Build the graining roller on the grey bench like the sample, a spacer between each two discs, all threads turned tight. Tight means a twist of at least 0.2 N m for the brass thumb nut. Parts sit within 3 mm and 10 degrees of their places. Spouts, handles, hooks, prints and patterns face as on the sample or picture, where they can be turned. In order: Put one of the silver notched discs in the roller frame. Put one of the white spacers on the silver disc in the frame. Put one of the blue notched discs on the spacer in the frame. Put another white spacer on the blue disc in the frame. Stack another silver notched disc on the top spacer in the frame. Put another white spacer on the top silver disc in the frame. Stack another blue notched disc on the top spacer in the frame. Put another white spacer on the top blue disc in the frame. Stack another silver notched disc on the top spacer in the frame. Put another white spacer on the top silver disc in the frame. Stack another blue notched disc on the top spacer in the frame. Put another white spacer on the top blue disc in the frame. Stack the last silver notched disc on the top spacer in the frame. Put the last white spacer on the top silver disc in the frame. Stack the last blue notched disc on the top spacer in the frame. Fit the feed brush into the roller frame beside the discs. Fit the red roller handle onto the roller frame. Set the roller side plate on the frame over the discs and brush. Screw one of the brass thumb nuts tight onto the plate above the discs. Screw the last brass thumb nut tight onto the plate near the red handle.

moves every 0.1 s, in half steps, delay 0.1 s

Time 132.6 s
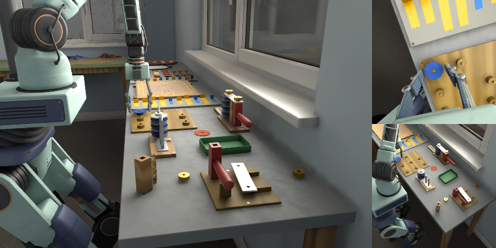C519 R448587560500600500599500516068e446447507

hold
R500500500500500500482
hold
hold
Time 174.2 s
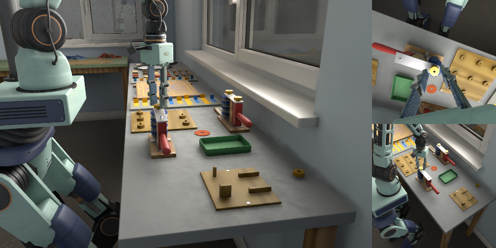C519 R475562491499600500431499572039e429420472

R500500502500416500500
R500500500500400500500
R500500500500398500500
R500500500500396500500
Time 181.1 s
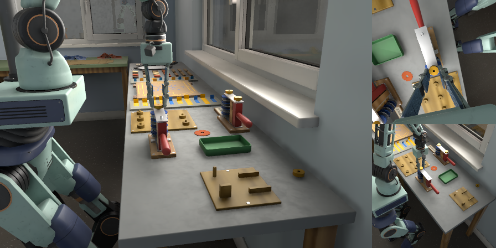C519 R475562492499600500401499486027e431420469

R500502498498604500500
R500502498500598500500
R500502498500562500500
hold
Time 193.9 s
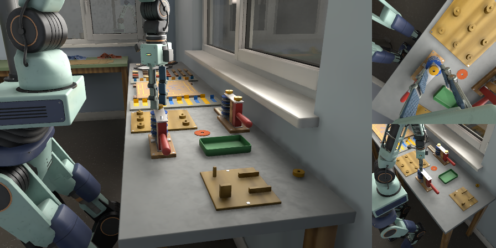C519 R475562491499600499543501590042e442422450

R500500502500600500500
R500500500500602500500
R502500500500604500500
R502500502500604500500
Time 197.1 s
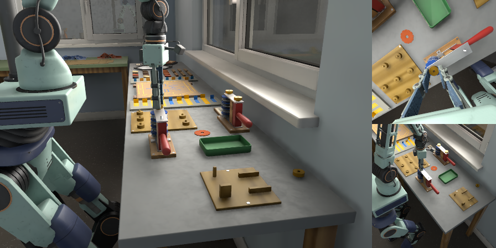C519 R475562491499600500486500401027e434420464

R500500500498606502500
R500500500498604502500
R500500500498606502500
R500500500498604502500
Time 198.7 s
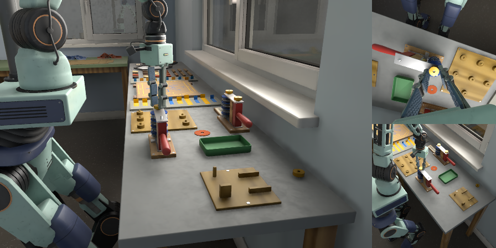C519 R475563491499600500432500573030e429420473

hold
R500500500500492500503
R500500500500456500500
R500500500500418500500
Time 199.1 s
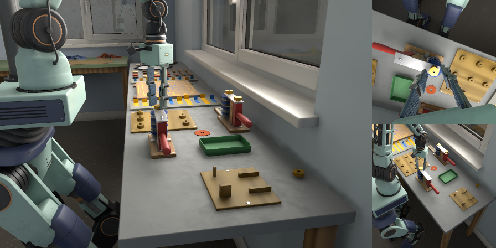C519 R474563491499600500427499569042e429420473

R502500500500400500500
R502500500500396500500
R500500500502396500500
R500500500502394500500
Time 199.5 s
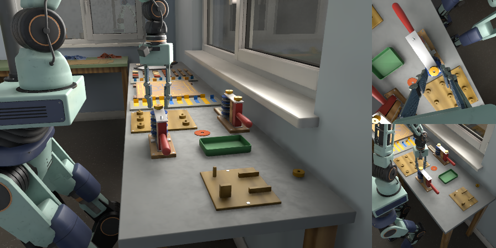C519 R475563491499600499400499501042e430420471

R500500500500396500500
R500500500500394500500
R500500500502396500500
R500500500502396500500
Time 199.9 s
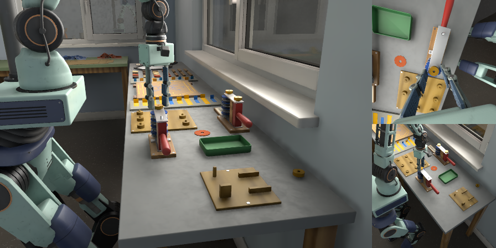C519 R475563491499600500428499430042e432420468

R500500500500396500500
R500500500500396500500
R500500500500396500500
R500500500502396500500
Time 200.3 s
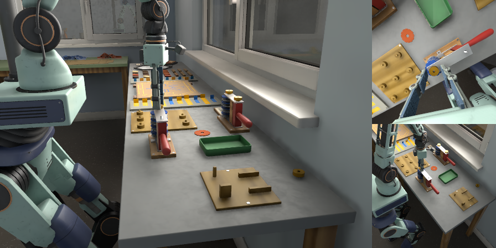C519 R475563491499600500499500400042e434420465

R500500500502396500500
R500500500500394500500
R500500500500396500500
R502500500500396500500
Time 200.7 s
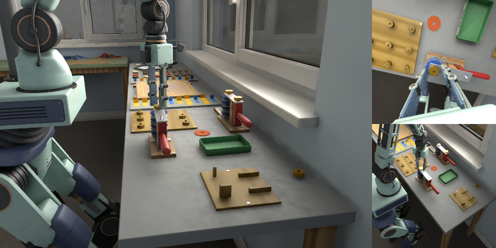C519 R475563491499600500570501428042e435420462

R502500498500394500500
R500500500502398500500
R500500500502396500500
R500500500500396500500e515504475
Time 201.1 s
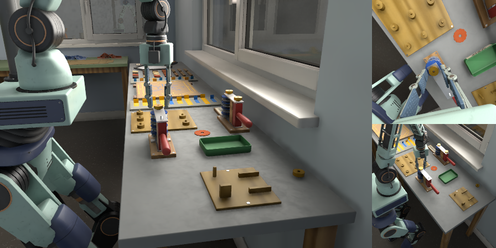C519 R475563491499600500600501499042e438421458

R500500500500396500500
R500500500500396500500
R500500500502396500500
R500500500502396500500
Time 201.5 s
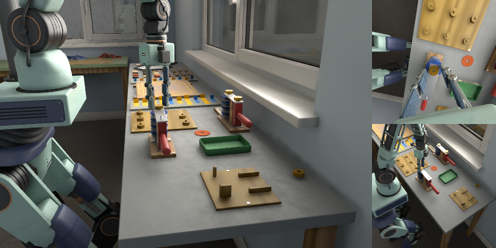C519 R475563491499600499578501563042e441422453

R500500498502398500500
R500500500500404500500
R500500500500438500500
hold
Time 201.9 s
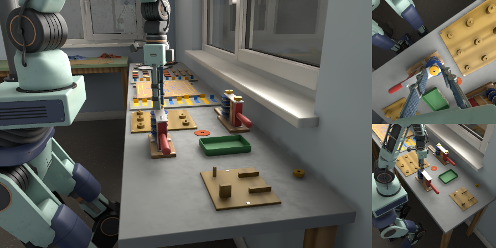C519 R475562491498600500507501600042e444423448

hold
hold
R500500500500500500476
R500500500500508500500
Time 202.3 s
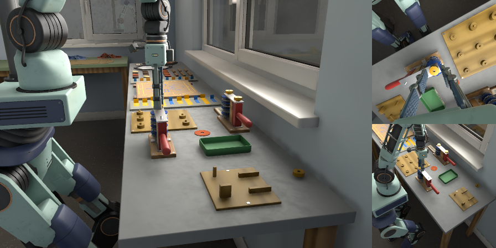C519 R475562491498600500503500600042e444423447

R500500500500544500500
R500500500500582500500
R500500500498602500500
R500500500498604500500
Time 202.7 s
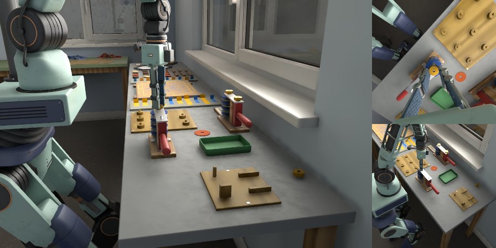C519 R475562491498600500543501590028e443423449

R500500500498604500500
R500500500500468500500
hold
hold
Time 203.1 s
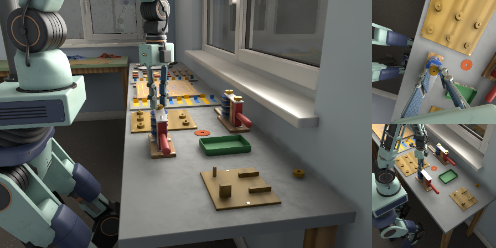C519 R475562491499600500561501580028e441422452

hold
hold
R500500500500514500500
R500500500500528500500
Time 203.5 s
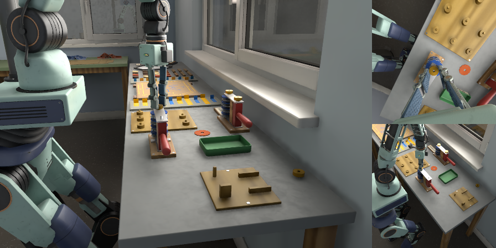C519 R475562491499600500557501582028e441422451

R500500500500522500500
hold
hold
R500500500500514500500
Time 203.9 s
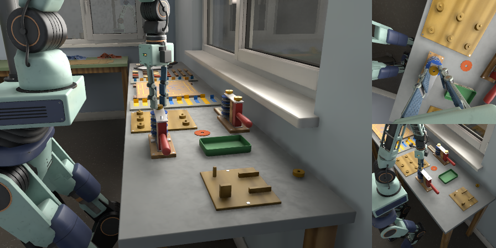C519 R475562491499600500567501574028e441422452

R500500500500526500500
R500500500500520500500
hold
hold
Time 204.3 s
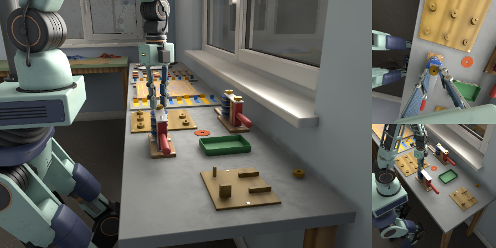C519 R475563491499600500576501565028e440421453

R500500500500542502500
R500500500500586502500
R502500500498602502500
R502500502498604502500
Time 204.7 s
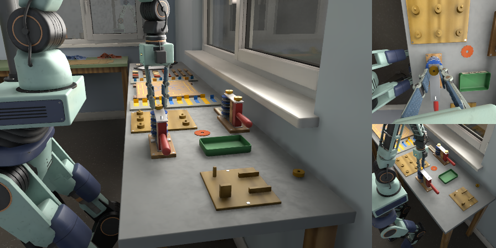C519 R475563491499600500596501529028e439421455

R502500502498604502500
R502500500500604502500
R502500500500602502500
R502500500500600502500
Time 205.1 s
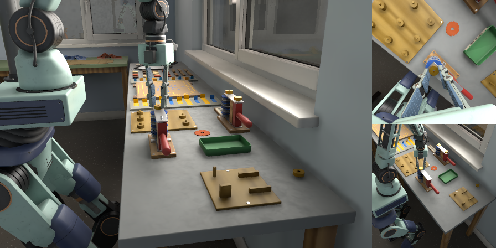C519 R475563491499600500593501463028e437420459

R500500500500468500500
hold
hold
R500500500500494500500
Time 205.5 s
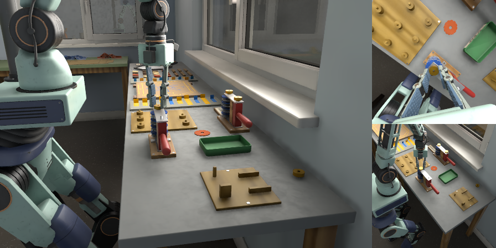C519 R475563491499600500591501458028e436420459

hold
R500500500500504500500
R500500500500518500500
R500500500500526500500
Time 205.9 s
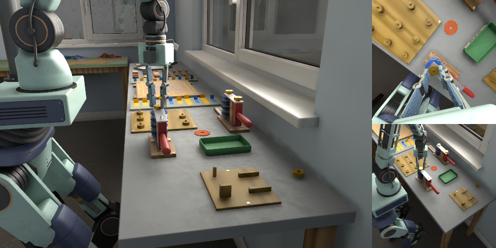C519 R475563491499600500590501457028e436420459

hold
hold
R500500500500506500510
R500500500500504500509
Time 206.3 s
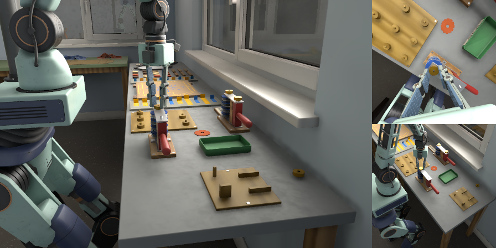C519 R475563491499600500586501450028e436420460

hold
hold
R502498498500502500504
R509484493500500500500
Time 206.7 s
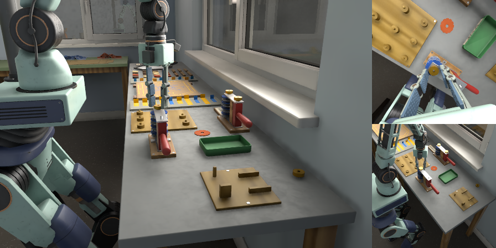C519 R475563491499600500586501448037e436420460

R520468486500498500500
R546470469500494500500
R574484450500490500500
R589496439500488500500
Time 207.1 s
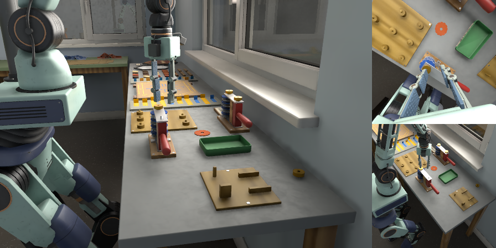C519 R482557486499600500587501451041e434419457

R591500438500490500500
R589502437498490500500
R591502438498488498500
R589504439500488498500
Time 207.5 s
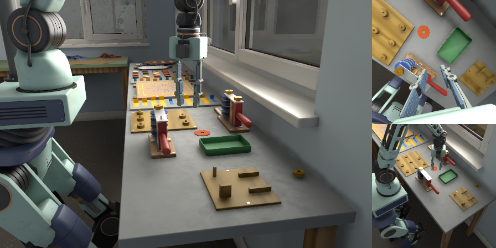C519 R502557473498600500591501458041e444423452

R587504441500490498500
R589506439498490498500
R589508439498490498500
R591510438500488498500
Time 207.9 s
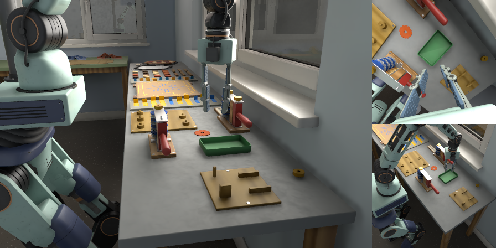C519 R521558460499600500594501466041e455430446

R591512440500488498500
R589514439498490498500
R589518441498490498500
R589522439500488498500
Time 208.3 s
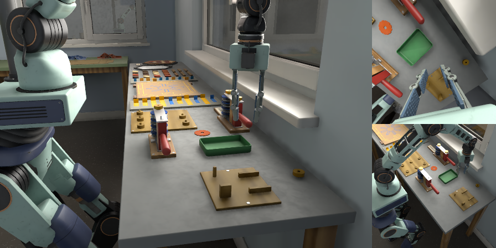C519 R541561447499600500597501474041e467440439

R585528443500488498500
R585536443498490498500
R583544445498490496500
R572558454500490496500
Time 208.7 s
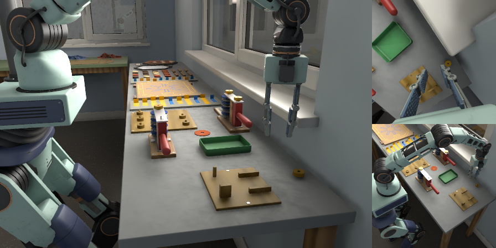C519 R557566435499600500598501481041e480457433

R556568464500490498500
R536566480498492498500
R515550494
R504526500498498496500
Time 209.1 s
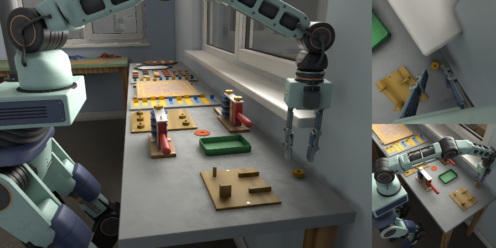C519 R570581427499600500599501489041e489477430

R502508500500498498500
hold
hold
hold
hold
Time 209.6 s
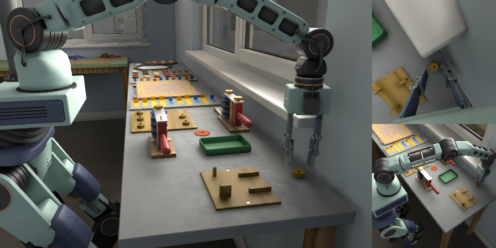C519 R570583427500600500599500490041e489479430

R500514502
R502530502
R502534502
R500526502
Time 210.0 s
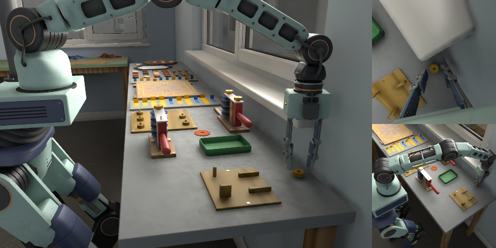C519 R570587427500600500599500490041e490481430

R500514500
R500508500
hold
hold
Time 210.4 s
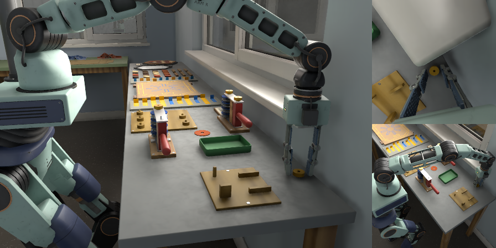C519 R570590427500600500599500490041e491483430

R500500500500500500482
hold
hold
hold
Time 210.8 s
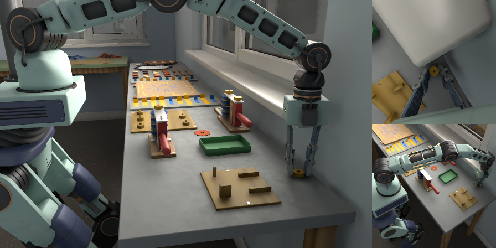C519 R570590427500600500599500490028e491483430

hold
hold
R500500500500500500494
hold
hold
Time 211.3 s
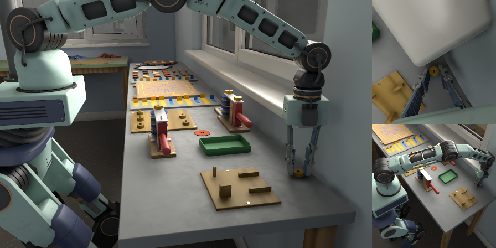C519 R570590427500600500599500490028e491483430

hold
hold
R500474500
R496446502500498500500
R481420508500496500500
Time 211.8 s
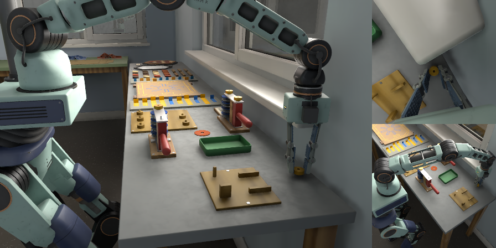C519 R570587427500600500599500490028e490482430

R462412516500494502500
R443416524500492502500
R426430532500492502500
R413444537500492502500
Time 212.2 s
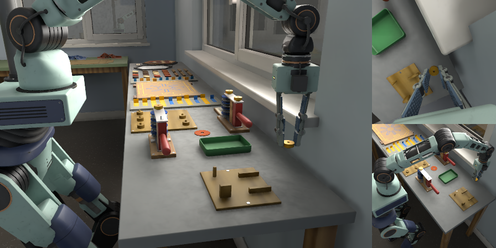C519 R563571431500600500600500494028e483463430

R407454538500492502500
R403464540500492502500
R403472542500492502500
R403478542502492502500
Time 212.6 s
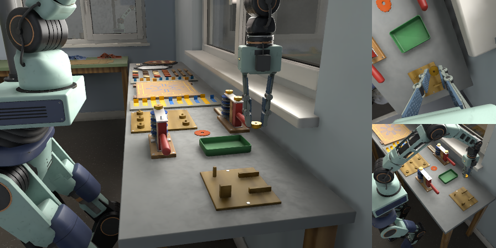C519 R543561439501600499600499500028e469443433

R401482541502492504500
R401486541500492504500
R401490543500492502500
R399492543502492502500
